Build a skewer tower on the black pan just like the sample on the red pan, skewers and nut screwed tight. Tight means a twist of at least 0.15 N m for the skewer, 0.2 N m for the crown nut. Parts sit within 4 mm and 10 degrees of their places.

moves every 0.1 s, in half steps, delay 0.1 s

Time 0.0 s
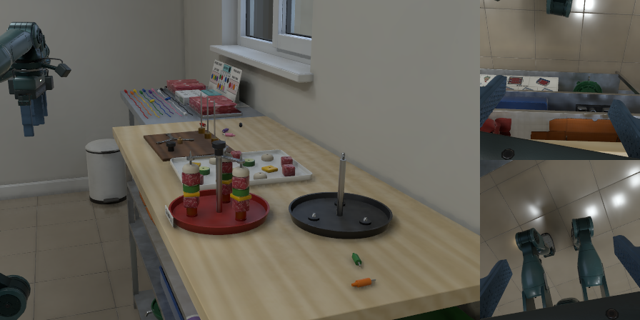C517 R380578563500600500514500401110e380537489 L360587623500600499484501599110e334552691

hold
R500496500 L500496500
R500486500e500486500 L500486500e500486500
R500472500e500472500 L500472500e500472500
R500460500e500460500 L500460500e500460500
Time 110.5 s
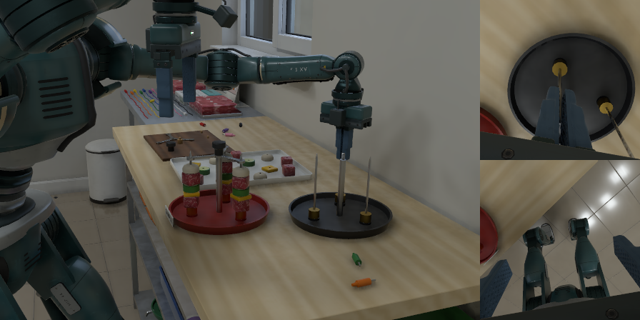C517 R479543461500600500480500402110e454502391 L564593555501600499567499426004e491545576

L499502497500610500500
L498502499500612500500
L498502499500612500500
L498502499500610500500
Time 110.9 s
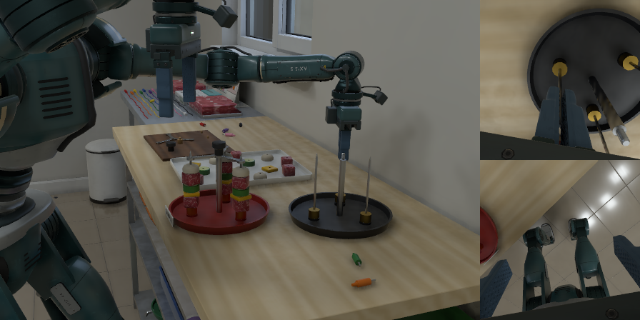C517 R479543461500600500480500402110e454502391 L564593555501600499492499400004e492544577

L498502499500610500500
L498502499500610500500
L498502499500610500500
L498502499500610500500
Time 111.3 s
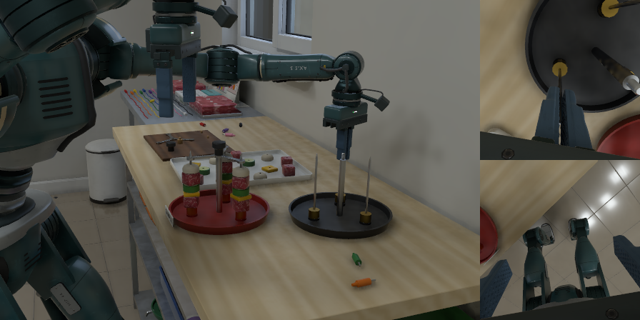C517 R479543461500600500480500402110e454502391 L564593555501600499422500437004e491543577

L498502499500610500500
L500502500500610500500
L500502500500612500500
L500502500500612500500
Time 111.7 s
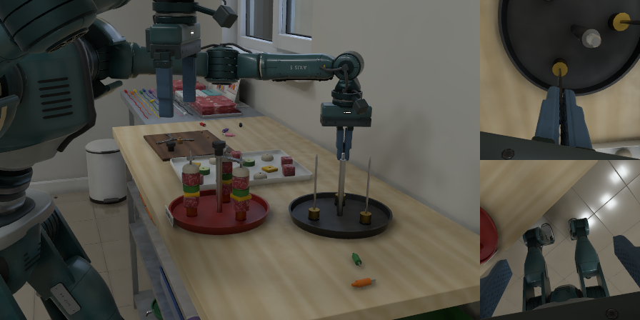C517 R479543461501600500480500402110e454502391 L564593555501600499401501514004e491542577

L500502500500610500500
L500502500500610500500
L500502500500610500500
L500502500500610500500
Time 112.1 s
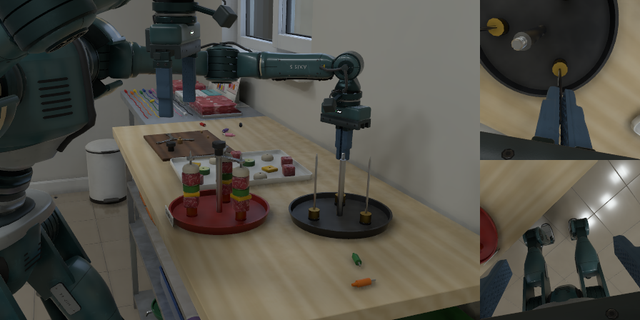C517 R479543461501600500481500402110e454502391 L564593555501600499443501582004e491541577

L500502500500604500510
L500502500500566500500
L500502500500524500500
hold
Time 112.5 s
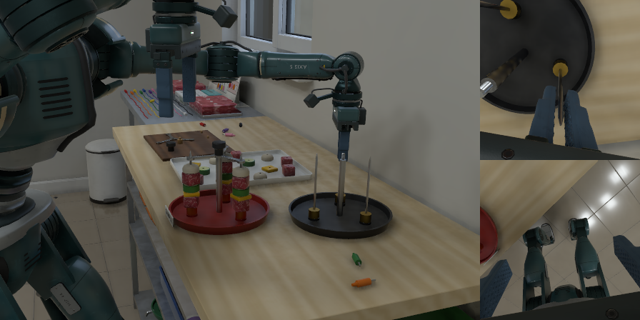C517 R479543461500600500480500402110e454502391 L564593555501600499509501600014e491541578

hold
hold
L502500501500456500500
L502500501500414500500
L500500500500396500500
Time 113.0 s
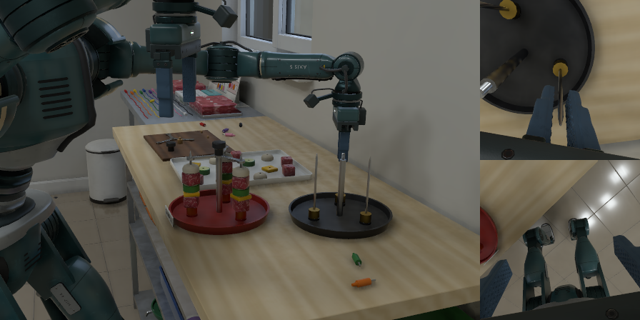C517 R479543461500600500480500402110e454502391 L564593555501600499497501600014e491541578

L500500500500396500500
L500500500500394500500
L501500498500394500500
L501500498500396500500
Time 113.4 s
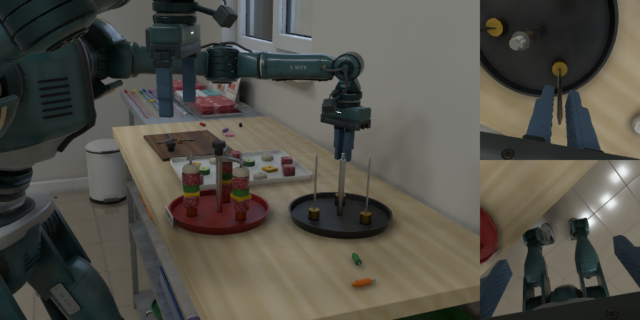C517 R479543461501600500480500402110e454502391 L564593555500600499428501569014e491541577

L500500500500396500500
L499500502500394500500
L499500502500394500500
L500500500500396500500
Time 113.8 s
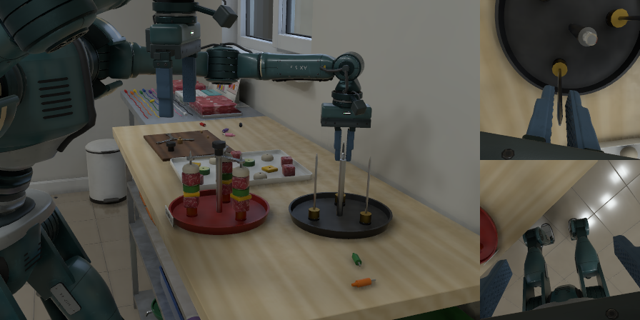C517 R479543461500600500480500402110e454502391 L564593555500600499400500499014e491542577

L500500500500396500500
L500500500500394500500e498510499
L500500500500394500500
L501500498500396500500
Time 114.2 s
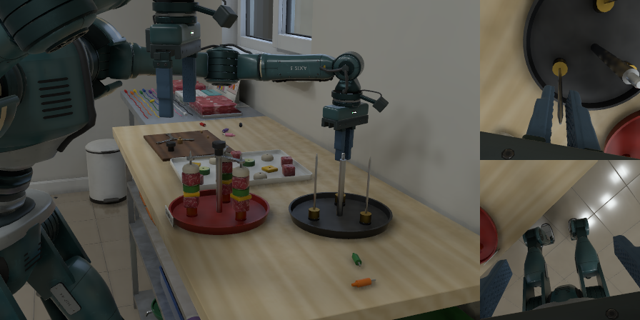C517 R479543461500600500480500402110e454502391 L564593555501600499430500429014e491543577

L500498500500396500500
L500500500500396500500
L500500500500394500500
L500500500500394500500
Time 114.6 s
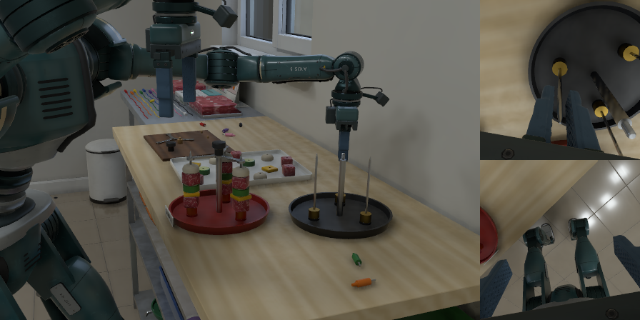C517 R479543461501600500480500402110e454502391 L564593555501600499499499400014e491544577

L500500500500394500500
L500502500500396500500
L500500500500396500500
L500500500500394500500
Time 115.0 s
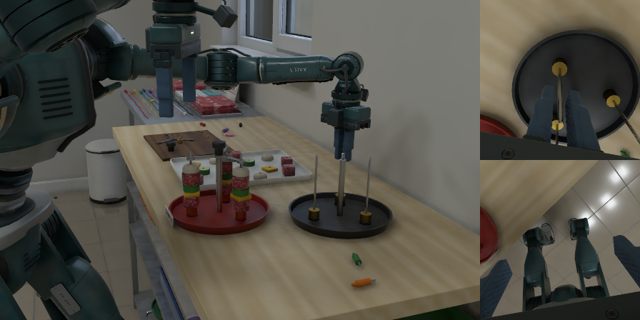C517 R479543461501600500480500402110e454502391 L564593555501600499577499436014e491545577

L500500500500394500500
L500500500499396502500
L499500502499396502500
L499500502500394500500
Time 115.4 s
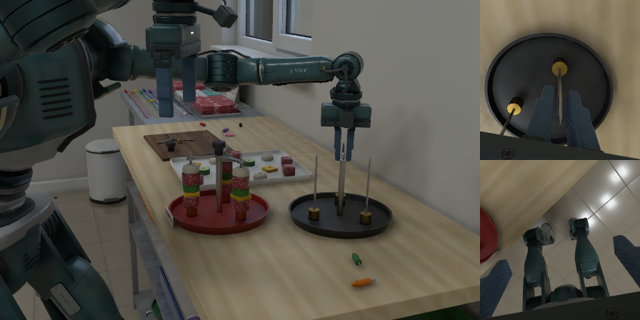C517 R479543461500600500481500402110e454502391 L564593555501600499600499498014e491546576

L500500500500402500500
L502500501500438500500
hold
hold
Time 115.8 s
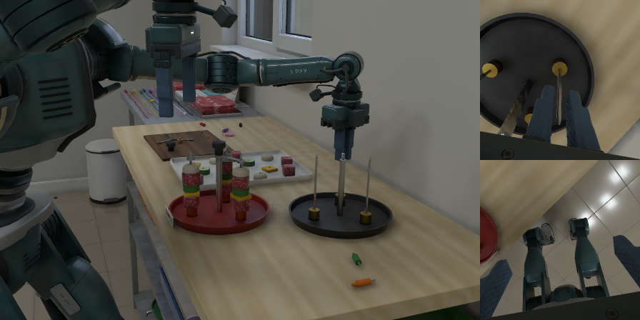C517 R479543461500600500481500402110e454502391 L564593555501600499580500559014e491546576

L498500499500500500486
hold
L500500500
hold
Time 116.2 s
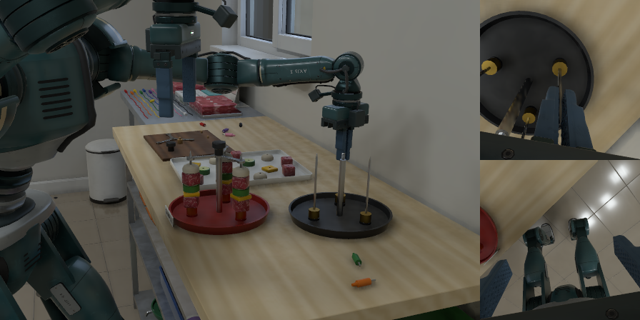C517 R479543461500600500480500402110e454502391 L564593555501600499579500561005e491546576

L502500501500508500500
L500500500500544500500
L500500500500582500500
L502500501500602500500
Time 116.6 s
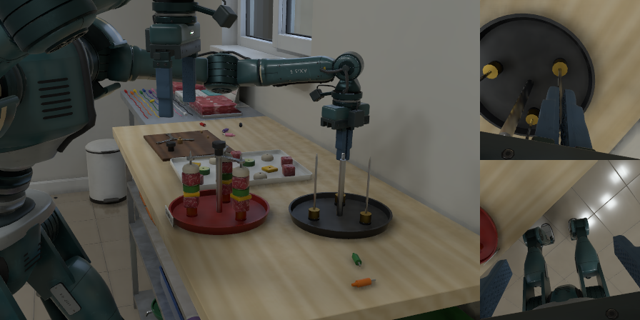C517 R479543461501600500480500402110e454502391 L564593555501600499587500550004e491546576

L500500500500606500500
L500500500500606500500
L500500500500606500500
L500500500500606500500
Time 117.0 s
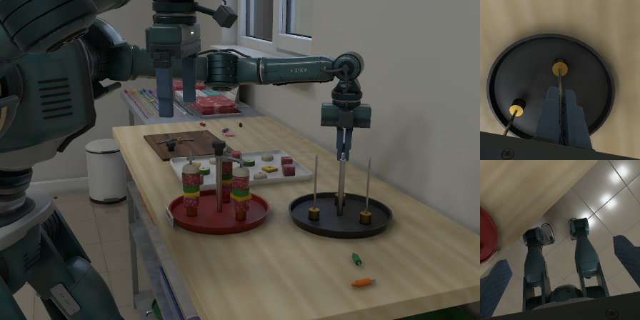C517 R479543461500600500480500402110e454502391 L564593555500600499597499476004e491545576

L500500500500606500500
L500500500500604500500
L500500500500606500500
L500500500500606500500
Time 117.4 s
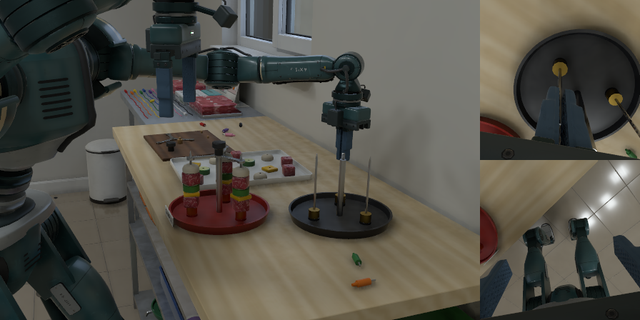C517 R479543461500600500480500402110e454502391 L564593555500600499552499414004e491544577

L500500500500606500500
L500500500500606500500
L499500502500606500500
L499500502500604500500
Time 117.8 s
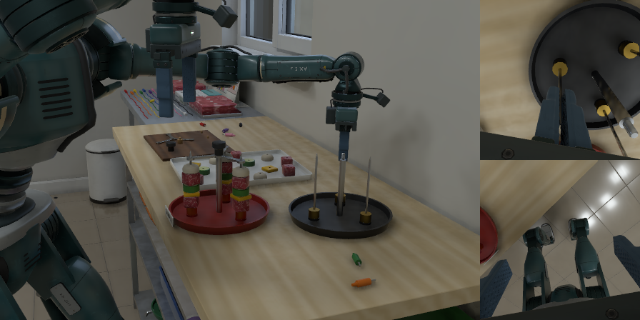C517 R479543461500600500480500402110e454502391 L564593555500600499476499403004e492543577

L500500500500606500500
L500500500500606500500
L500500500500606500500
L499500502500606500500
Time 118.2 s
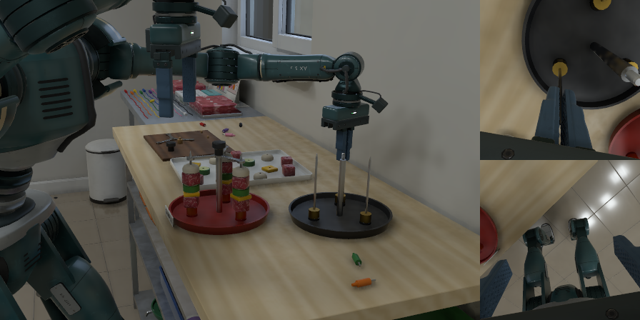C517 R479543461500600500480500402110e454502391 L564593555501600499415500448004e492542577

L499500502500606500500
L499500502500606500500
L501500503500606500500
L502500501500606500500
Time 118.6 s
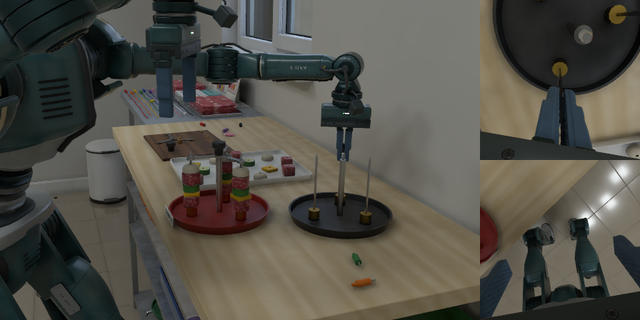C517 R479543460500600500480500402110e454502391 L564593555501600499403501524004e491542577

L502500501500604500500
L502500501500604500500
L499500502500606500500
L499500502500606500500
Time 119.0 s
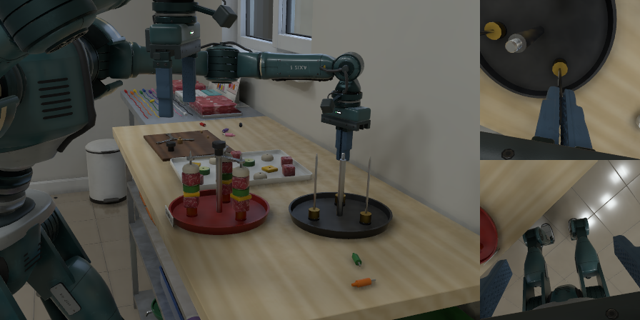C517 R479543461501600500481500402110e454502391 L564593555501600499447501585004e491541577

L502500501500598500510
L502500501500562500500
L500500500500524500500
hold
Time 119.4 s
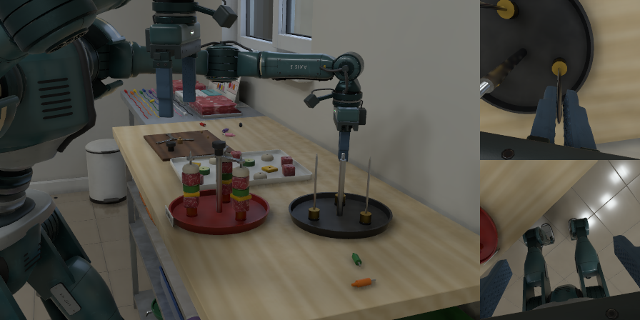C517 R479543461501600500481500402110e454502391 L564593555501600499510501599014e491541577

hold
hold
hold
L500502500500456500500
L500500500500412500500
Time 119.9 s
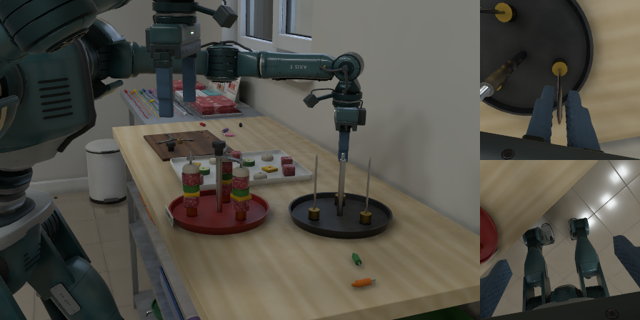C517 R479543461500600500480500402110e454502391 L564593555501600499512501599014e491541578

L500500500500396500500
L500500500500394500500
L500500500500394500500
L500500500500394500500
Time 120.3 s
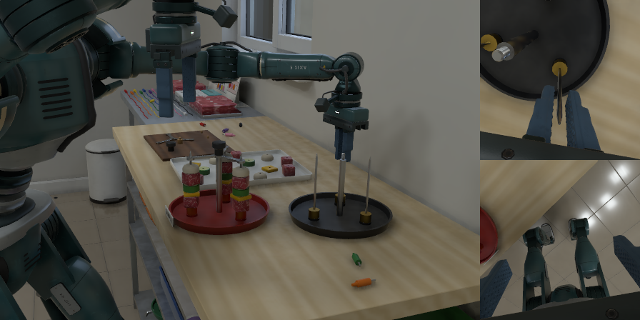C517 R479543461500600500480500402110e454502391 L564594555501600499445501584014e491541578

L500500500500394500500
L500500500500394500500
L500500500500394500500e498508499
L500500500500394500500
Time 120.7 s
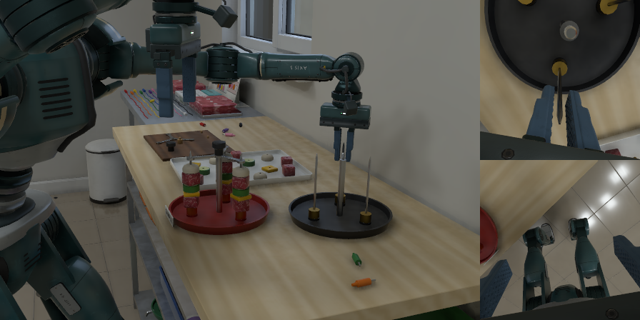C517 R479543461500600500480500402110e454502391 L564594555500600499402501520014e491542577

L500500500500396500500
L500500500500396500500
L500500500500394500500
L500500500500394500500
